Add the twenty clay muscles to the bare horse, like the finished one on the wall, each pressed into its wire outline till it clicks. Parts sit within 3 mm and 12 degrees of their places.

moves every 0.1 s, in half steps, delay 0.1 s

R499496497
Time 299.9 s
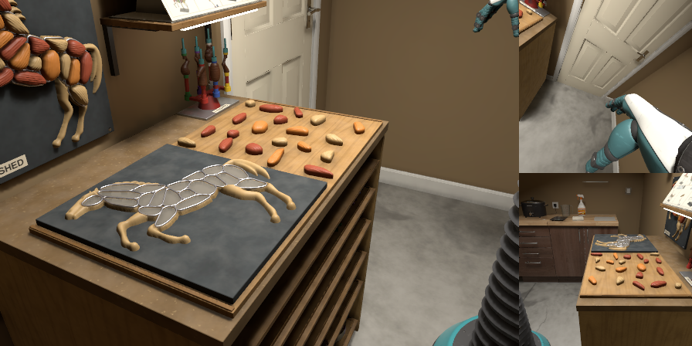C529 R676561590500600500435500576096t515488623i521606624m504606625r487607622l472604602e734578552

Rm500498500
Ri498500500m500481499r500489501l500498501
Ri496500500m500456485r500458494l502476507
Ri495500500m502445462r502437467l506446496
Rm502460456r503450448l507439468
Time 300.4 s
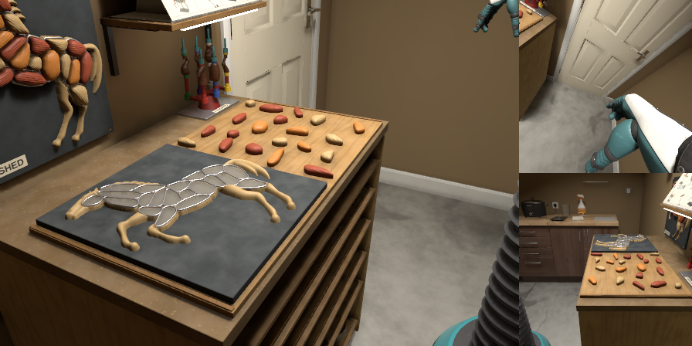C529 R676561590500600500435500576086t515488623i518605624m504572617r487576620l473589608e734578552

Ri498500500l505462455
Rl501489465
Rm500499494l500500486
Rm500500495r500501495l501500495
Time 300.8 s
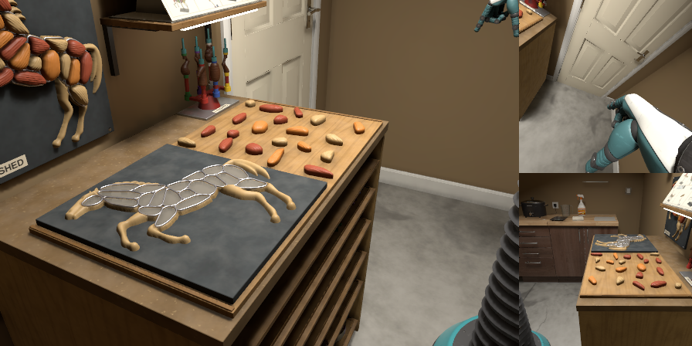C529 R676561590500600500435500576072t515488623i515605624m506543579r490539571l478538564e734578552

R499492497l501501497
R500482496l500501497e505486498
R500468496502500501500l500501499e504474495
R500454496e504460491
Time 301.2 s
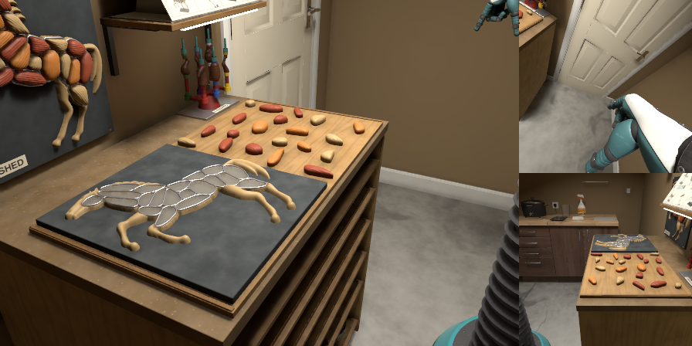C529 R676560590500600500434500576072t515488623i515605624m506544574r490540566l479539560e733578552

R502444494502500501500e503452493
R503426493501500503500e499440497
R503420493503500503500e503436499
R503426493503500503500e505438498
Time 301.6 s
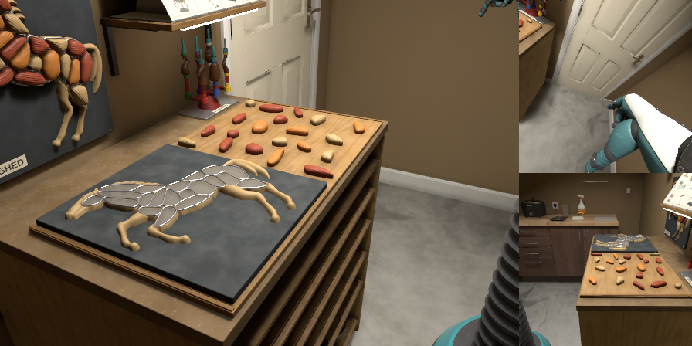C529 R677548589499600501435498576072t515488623i515605624m506544574r490541566l479539560e732569551

R503432493504500501500e510442495
R503430493504500501500e512440496
R503430493504500501500e512440496
R501432492e512440496
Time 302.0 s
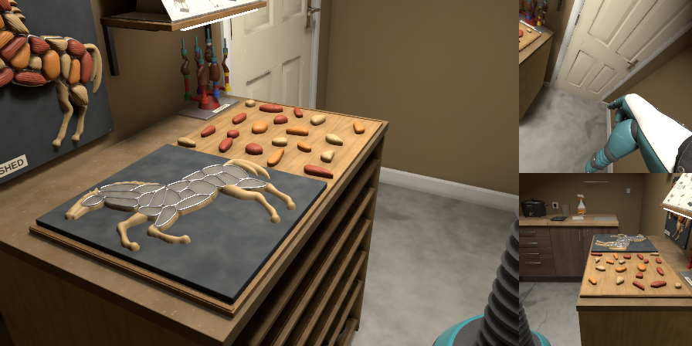C529 R678535588497600503434496575072t515488623i515605624m506544574r490541566l479539560e732558550

R501434492501500503500e512440496
R500436494e512442496
R500436494502500501500e511442498
R500436494502500501500e512442496
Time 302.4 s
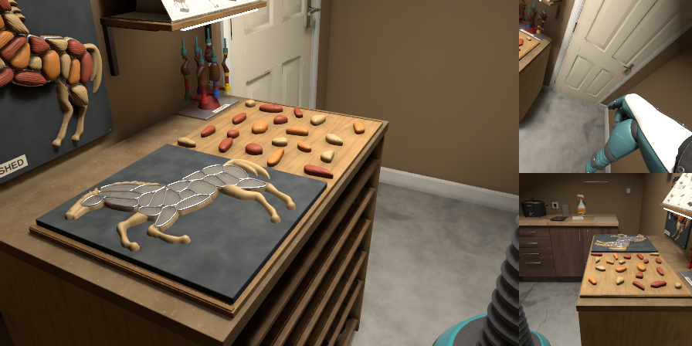C529 R679523587495600504435494575072t515488623i515606624m506544574r490541566l479539560e732547550

R500436494e511442498
R500438496502500501500e511442498
R500446496e513448494
R497458497e522454493
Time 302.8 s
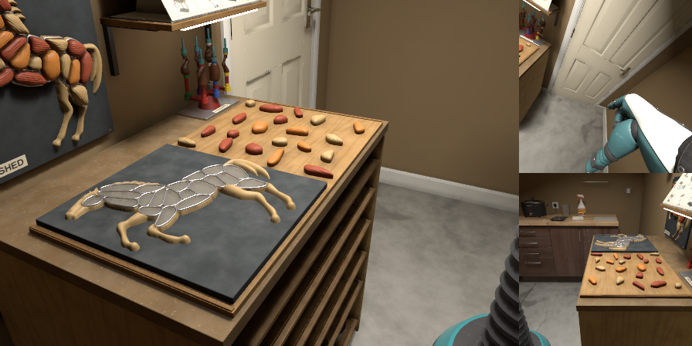C529 R679512587495600505434493575072t515488623i515605624m506544574r490541566l479539560e732536550

R497474497
R499488497
hold
hold
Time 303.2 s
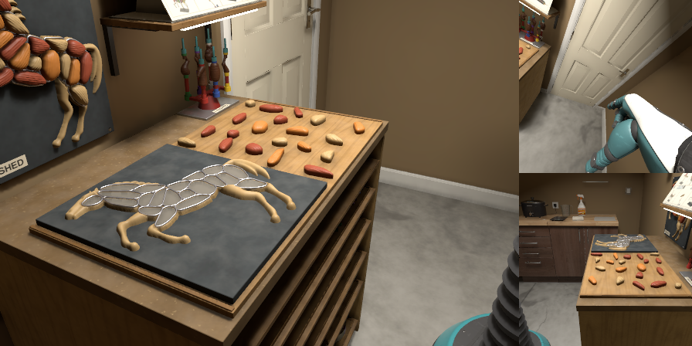C529 R679508587495600505434493575072t515488623i515606624m506544574r490541566l479539560e734530549

hold
hold
R497494497
B502503505
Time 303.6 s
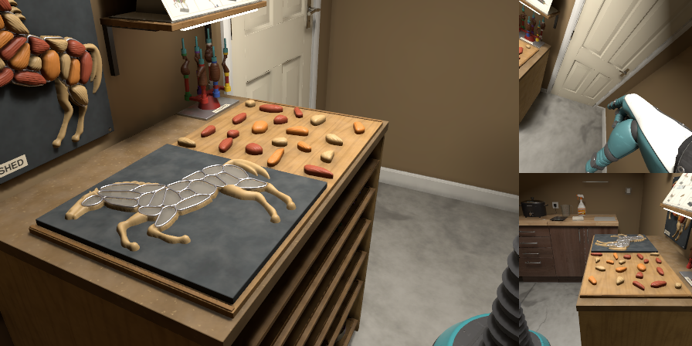C529 R679508587495600505434493575072t515488623i515606624m506544574r490541566l479539560e734530549

B506509516
B511517530
B515524544
B519531556
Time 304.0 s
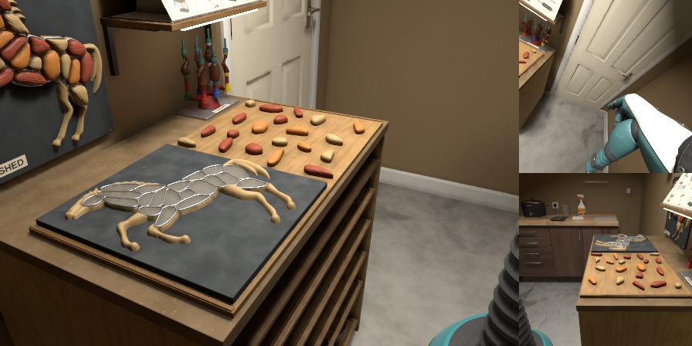C529 R668508585494600505430492571072t515488623i515605624m506544574r490541566l479539560e725530550

B522537565
B524541572
B525544578
B526545581
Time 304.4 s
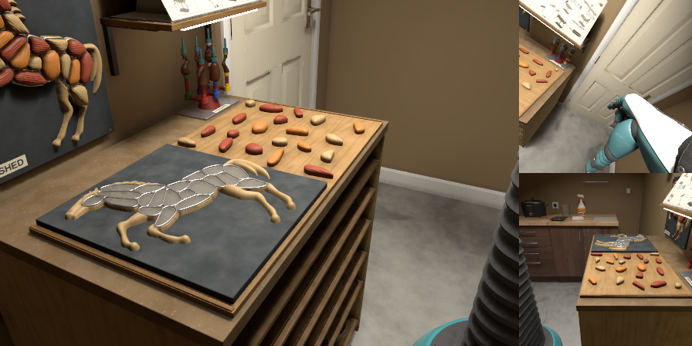C529 R622508575494600504418493557072t515488623i515606624m506544574r490541566l479539560e689531552

B526545580
B525543576
B523540571
B520536564
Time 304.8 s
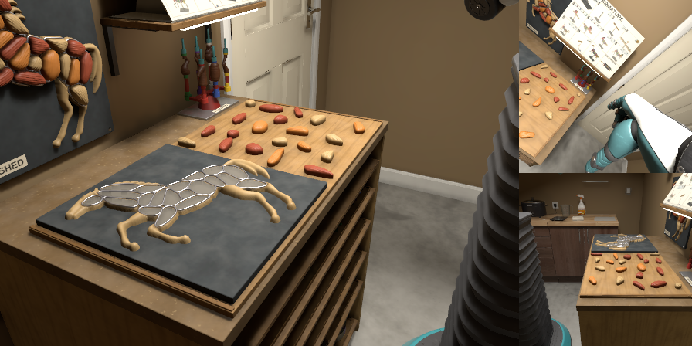C529 R574508553493600502407493537072t515488623i515606624m506544574r490541566l479539560e645530545

B517529553
B514522540
B509514527
B504507513
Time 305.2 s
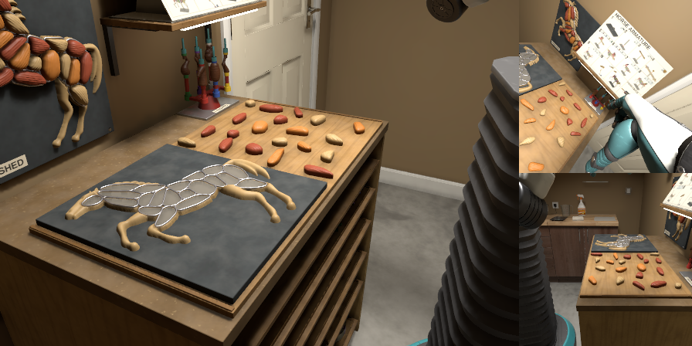C529 R547508533493600502403493524072t515488623i515606624m506544574r490541566l479539560e617530535

hold
hold
hold
hold
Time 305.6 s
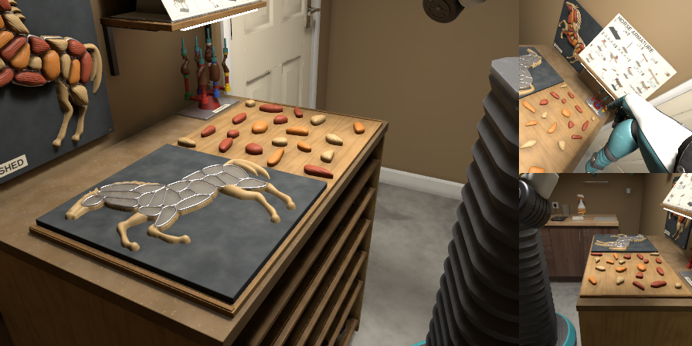C529 R546508532493600501403493523072t515488623i515606624m506544574r490541566l479539560e613530533

hold
hold
hold
hold
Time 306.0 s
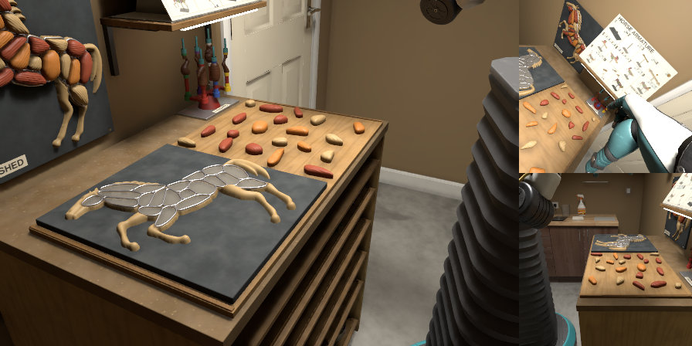C529 R545508531493600501403493523072t515488623i515606624m506544574r490541566l479539560e611530532

hold
R497502497500498500500
R485524501499496497500
R470556506497490497500
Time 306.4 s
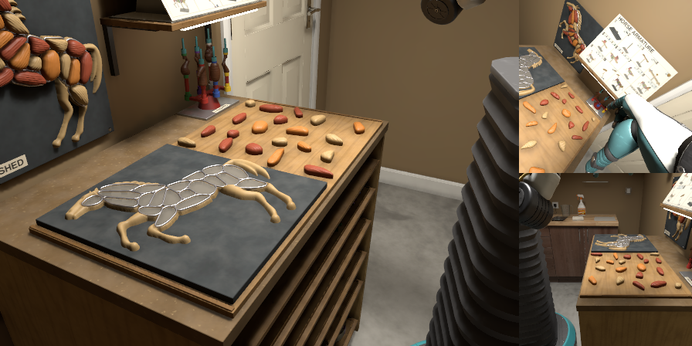C529 R545508532493600501403493522072t515488623i515606624m506544574r490541566l479539560e611530532

R458594514498486495500
R455622521498482493500
R463638524500482494500
R472638523502484494500
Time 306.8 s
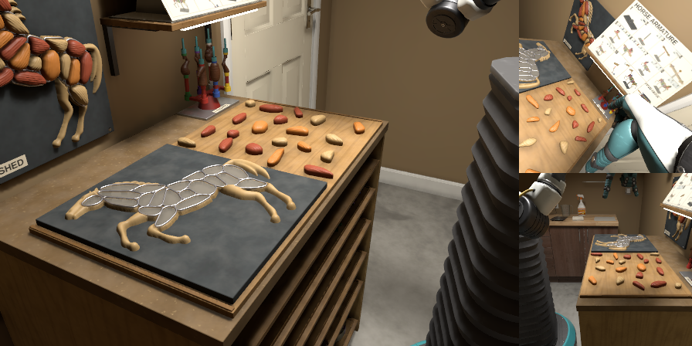C529 R537527535497600499401497513072t515488623i515606624m506544574r490541566l479539560e614538529

R485618518503490497500
R494580510503494497500
R499536502
R501508498500498500500
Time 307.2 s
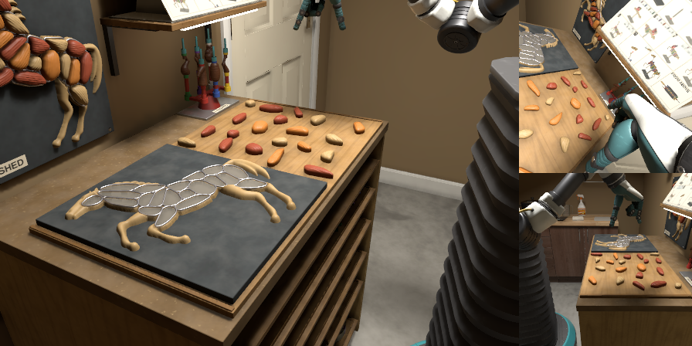C529 R535548539500600500400500506072t515488623i515606624m506544574r490541566l479539560e621547525

hold
R501496498
hold
R498500499t500509502i500492502
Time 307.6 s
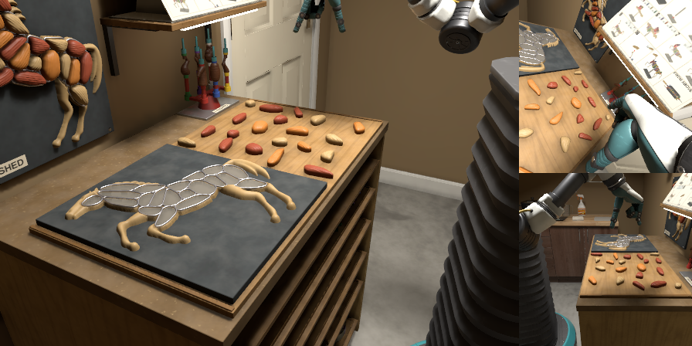C529 R535549539500600500400500505072t515488623i515606624m506544574r490541566l479539560e622547525

R495506502t500512501i500489501
R491512507502498501500t500513501i500487501
R487518512502496501500t500511500i500489500
R486522514t500511500i500488500
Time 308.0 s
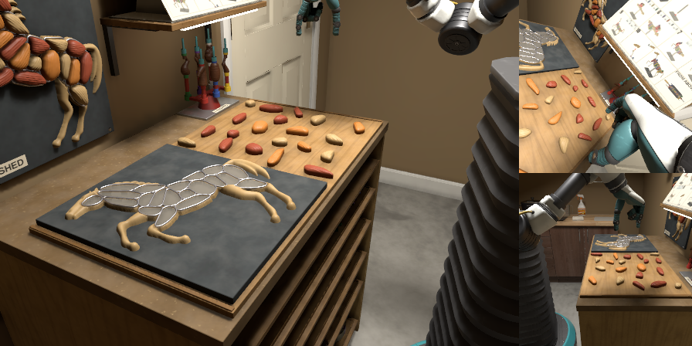C529 R533551540500600500400500505052t515501625i515592625m506544574r490541566l479539560e621547524

R489526513500496500500t500511500i500488500
R490528509t500511500i500488500
R493530508t500510500i500495500
R493530506500498500500t500507500i500495500
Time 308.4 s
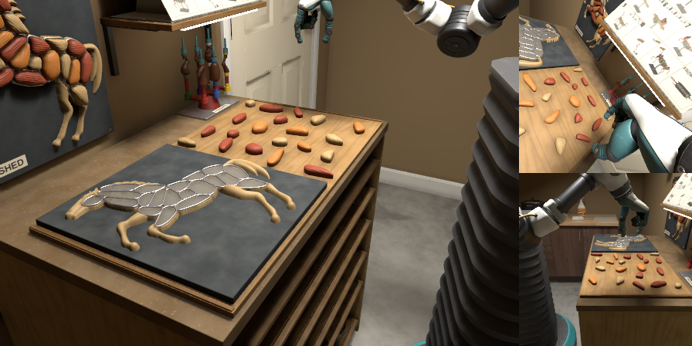C529 R531556543500600500400500502031t515514625i515577626m506544574r490541566l479539560e620549523

R496530505t500505499i500491499r500500499l500500499
R494530504t500500499i500498500
R494532504t501510498i501489498m500500499
R494532504500498500500t500500501i500502500m501500500
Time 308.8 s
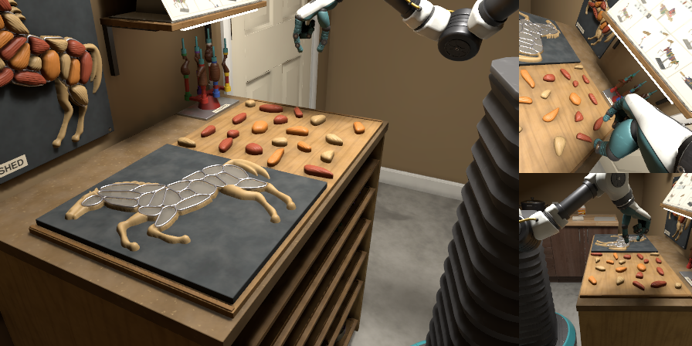C529 R530563544500600500400500502023t515520624i516572625m506543574r490540566l479539559e620550521

R497532503t500499501m500500501r500500501
R497530503i499506501m500500501l500500501
R497530503502498501500
R496530505
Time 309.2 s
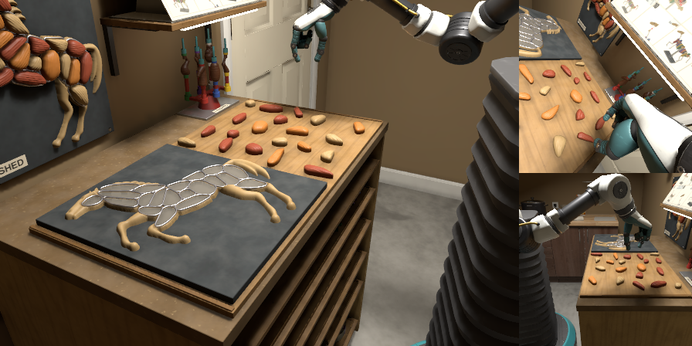C529 R529569545500600500400500501023t515521625i516573625m506543574r490540566l479539560e620552519

R496532505
R494532504
R495532502
R495530502500498500500
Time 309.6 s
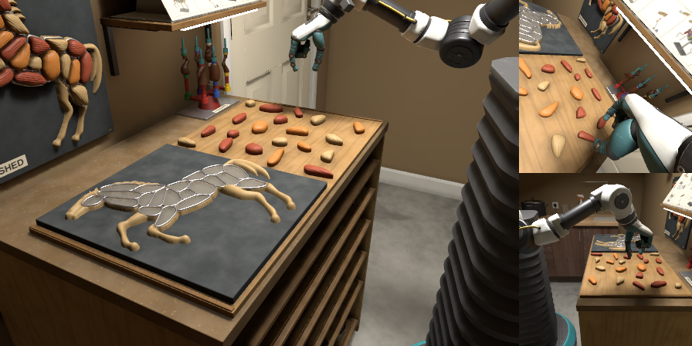C529 R527576547500600500400500500023t515520625i515574625m506543574r490540566l479539560e620554518

R497532503
R497530503
R497530503
R497532503500498500500
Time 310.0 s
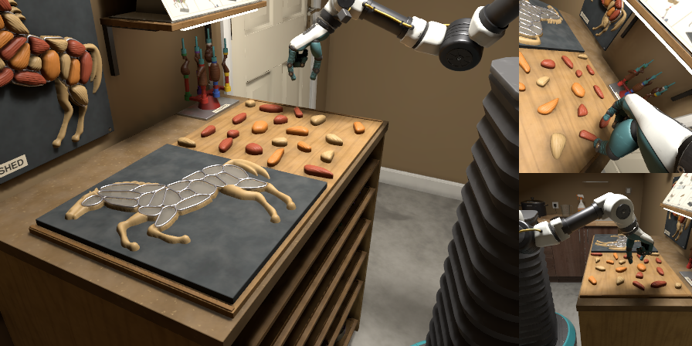C529 R527583548500600500400500499023t515520625i515574625m506543574r490540566l479539560e619555516

R496532505
R496530505
R494530504502498501500
R494530504
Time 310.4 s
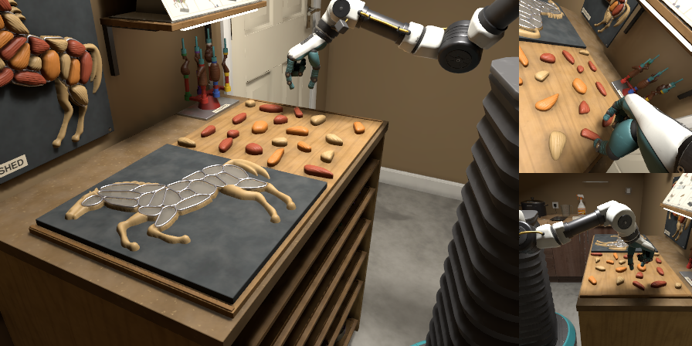C529 R526589549500600500400500498023t515520625i515574625m506543574r490540566l479539560e618556514

R494530504
R495530507
R495530507500498500500
R493528506
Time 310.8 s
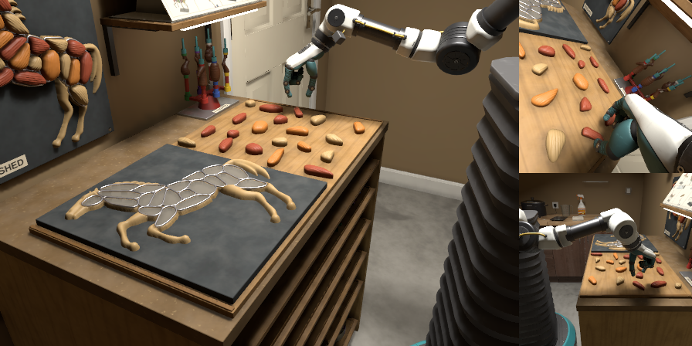C529 R524596550500600500400500497023t515520625i515574625m506543574r490540566l479539560e616557512

R494524504
R497516501
R500506500
hold
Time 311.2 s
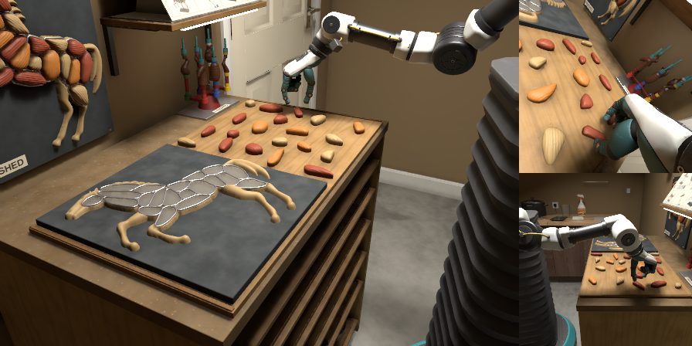C529 R523601551500600500400500496023t515520625i515574625m506543574r490540566l479539560e614556511

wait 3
R501494496
R502492494
hold
hold
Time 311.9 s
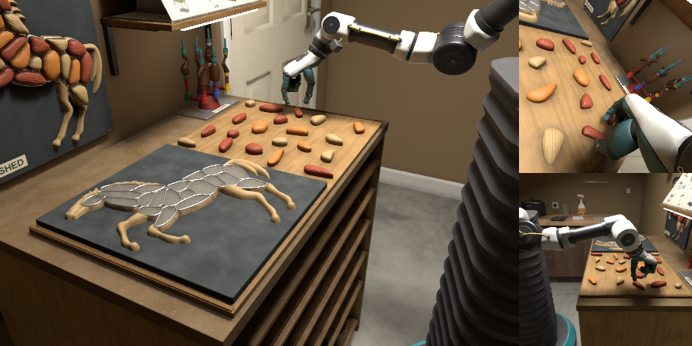C529 R523601551500600500400500496023t515520625i515574625m506543574r490540566l479539560e614556511

hold
R504510500500498500500
R506524500
R506536500
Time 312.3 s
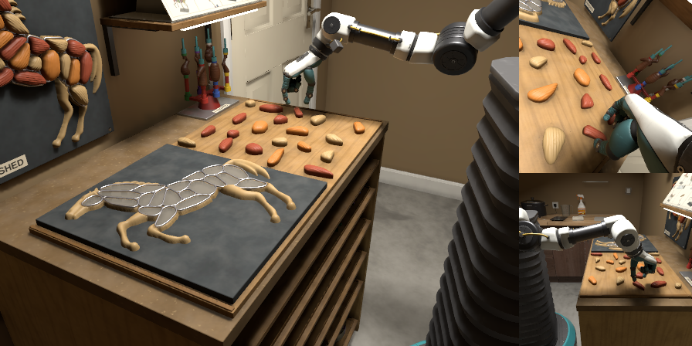C529 R523602551500600500400500496023t515520625i515574625m506543574r490540566l479539560e614556511

R503538497
R501532496
R501520496
R501508498
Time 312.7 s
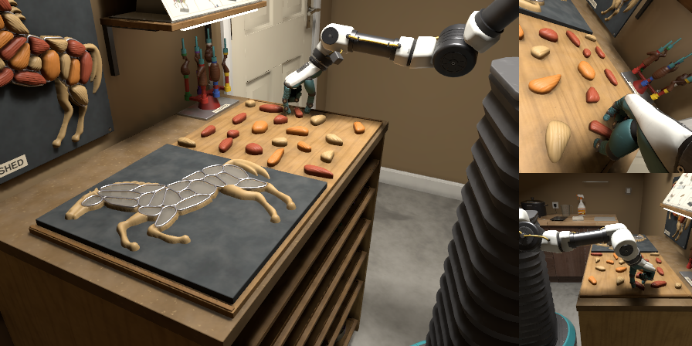C529 R524609552500600500400500495023t515520625i515574625m506543574r490540566l479539560e614557510

hold
hold
R501496496500500500500
R501492496i499500500
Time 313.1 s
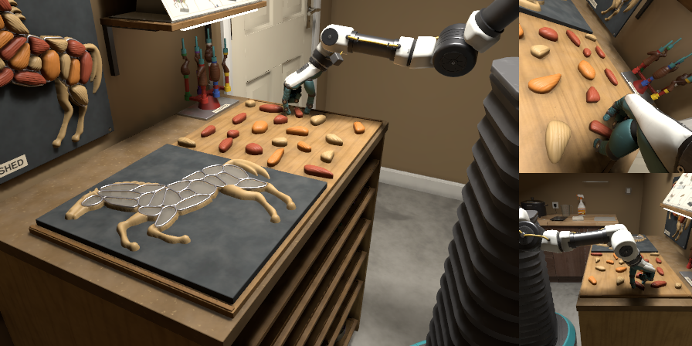C529 R524609552500600500400500495023t515520625i515573625m506543574r490540566l479539560e613557510

R501490498t499500500
hold
hold
hold
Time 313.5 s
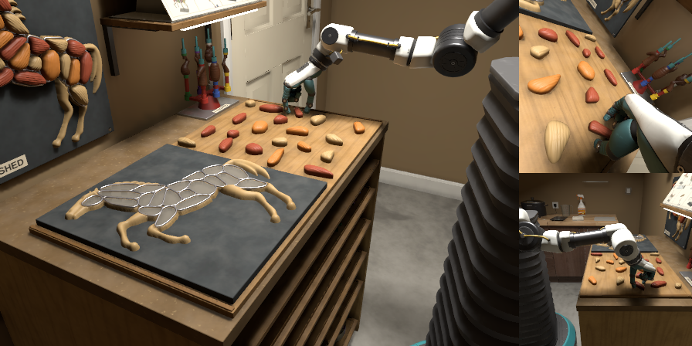C529 R524608552500600500400500495023t515520625i515574625m506543574r490540566l479539560e614557510

R503496497
Rt501513500i501488500
hold
Rt500509500
Rt500505499i500495499m500500499r500500499l500500499
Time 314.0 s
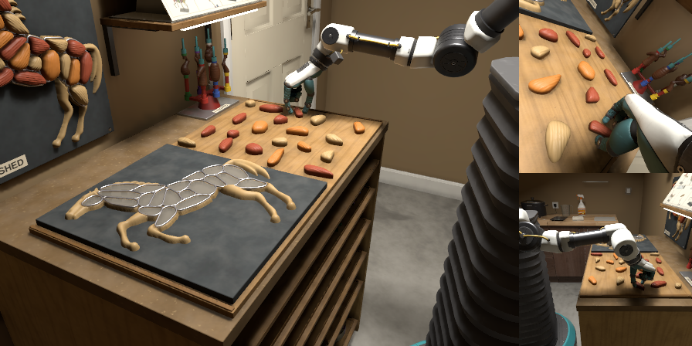C529 R524608552500600500400500495010t515529625i515565626m506543574r490540566l479539560e614557510

Rt501509497i501491497m500500497r500500497l501500497
Rt501511496i501489496
R501490496m500500497r500500497l501501497
R501478496t501511497m500500497r500500497l501500497
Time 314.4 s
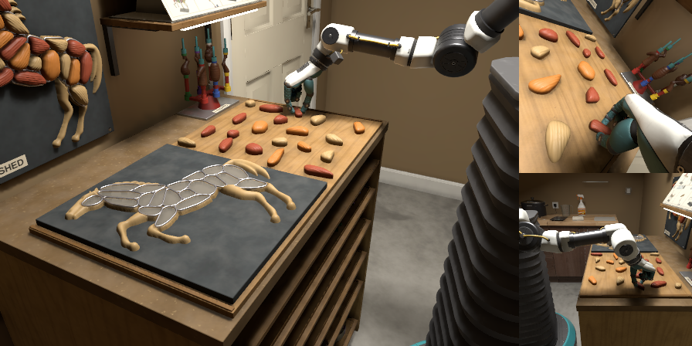C529 R524608552500600500400500495005t515532624i515562625m506543572r490540564l479539558e614557510

R501462498m500500497r500500497
R501446498m500500497r500500497l500500498
R501442498
R501446498m500500497r500500497l500500498
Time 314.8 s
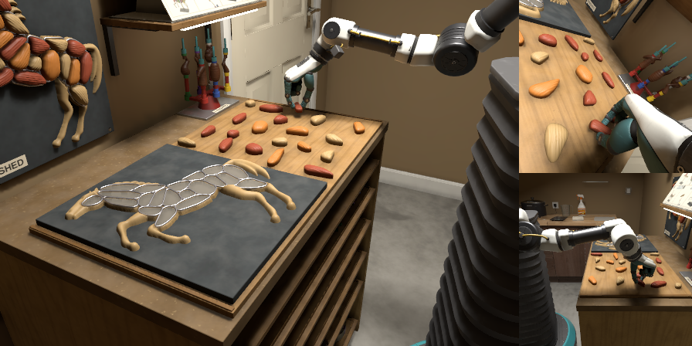C529 R524603552500600500400500495005t515533624i515562625m506544569r491540561l479539555e615557511

R501458496
R501468498m500500497r500501498l500501498
R503480497
hold
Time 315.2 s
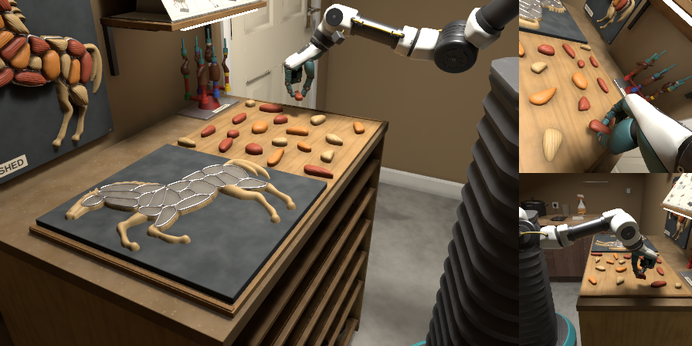C529 R524595551500600500400500495005t515533624i515562625m506544565r491540558l479540552e615556513

Rm500501498r499501499l500501499
R501496498
hold
Rr500501499l500501500 B500500501
B501503507
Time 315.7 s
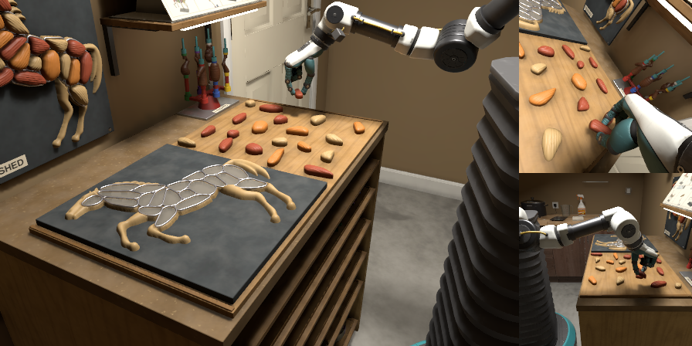C529 R524594552500600500400500495005t515533624i515562625m506545563r490542557l478541551e615555513

R501496496 B502508519
B504514533
B505519547
B507524558
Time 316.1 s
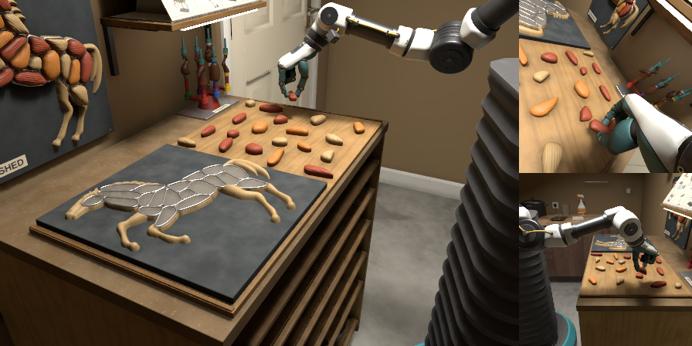C529 R517594544500600500400500491005t515533624i515562625m506545563r490542556l478542551e609555510

B507527567
B508530573
B508532578
B508533579
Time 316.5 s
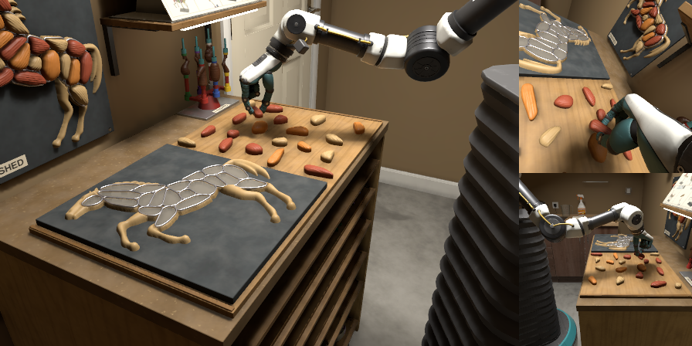C529 R491594510500600500404500472005t515533624i515562625m506545563r490542556l478542551e588555494

B507532578
B507530575
B507527568
B506524558
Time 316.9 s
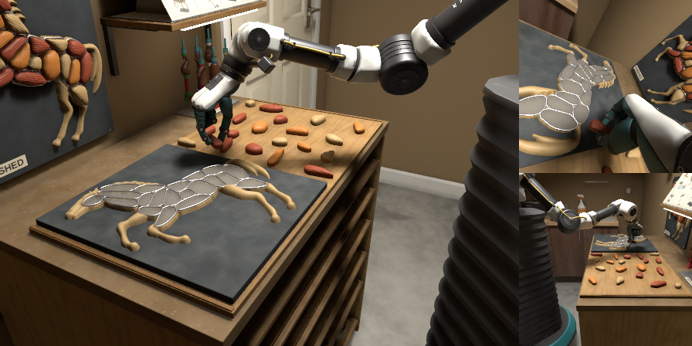C529 R469594463500600500412500452005t515533624i515562625m506545563r490542556l478542551e568555470

B505520547
B504514535
R504496501499500502500 B503508520
hold
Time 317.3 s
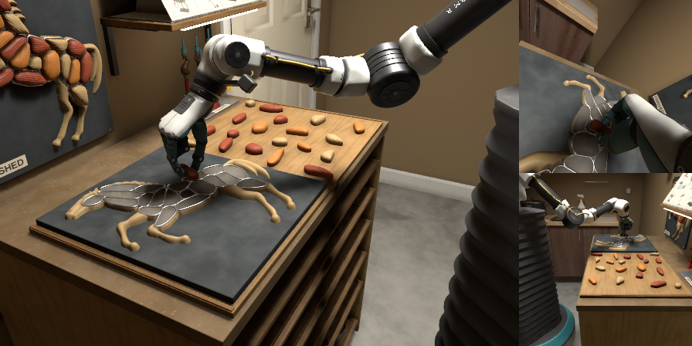C529 R460594432500600500420500440005t515533624i515562625m506545563r490542556l478542551e558555452

hold
R503496499
hold
hold
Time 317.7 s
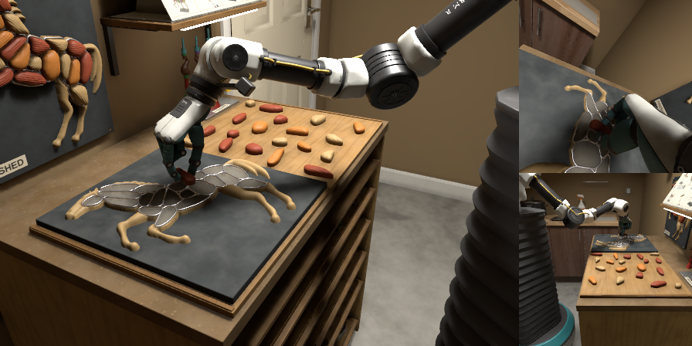C529 R460594430500600500421500439005t515533624i515562625m506545563r490542556l478542551e557555451

hold
Rt500510497i502490497
hold
hold
